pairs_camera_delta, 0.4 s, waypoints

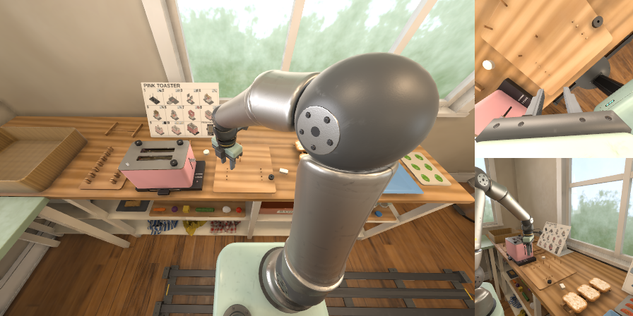R -38 22 641, 0 64 77, 75 51 -42, 38. Base. Camera 1481, 0 -64 -77

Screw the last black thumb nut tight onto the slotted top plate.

position x=+129 y=+20 z=+46 rotation rx=+0.0 ry=-16.5 rz=-20.5 | base forward=+0 left=+0 turn_left=+0.0
